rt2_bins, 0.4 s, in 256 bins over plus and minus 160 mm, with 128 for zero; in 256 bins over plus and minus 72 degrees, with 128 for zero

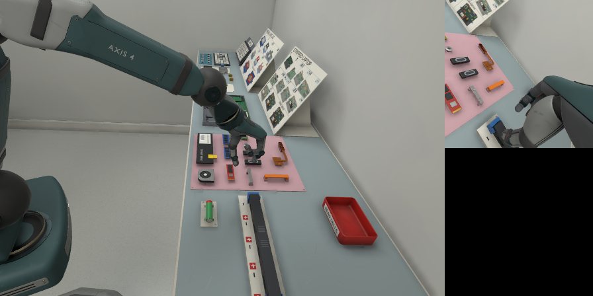R 586 -61 152, 0 -1 -100, 99 -14 0, 22, tips 15 21 124, 16 72 125, 6 44 75. Base. Camera 256 -519 555, 41 73 -55, 89 -45 7

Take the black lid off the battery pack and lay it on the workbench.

0 96 46 126 128 128 108 196 128 128 128 128 128 128 128 128 128 128 128 128
